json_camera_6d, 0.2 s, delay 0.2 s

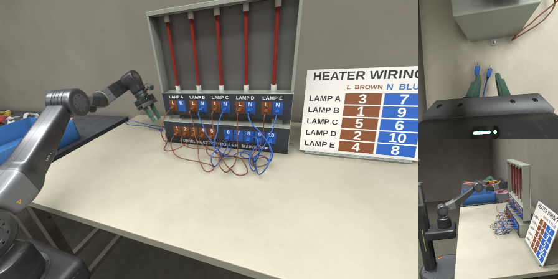R -284 -114 1069, 47 85 25, -39 45 -80, 32. Base. Camera 430, -9 -89 -45
{"arm": {"position": [-0.284, -0.114, 1.069], "rotation": [0.788, -0.280, -0.548, -0.395, 0.453, -0.799], "gripper": 0.032}, "base": [0.000, 0.000, 0.000]}

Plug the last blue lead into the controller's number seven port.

{"arm": {"position": [-0.278, -0.092, 1.076], "rotation": [0.795, -0.277, -0.539, -0.387, 0.453, -0.803], "gripper": 0.032}, "base": [0.000, 0.000, 0.000]}
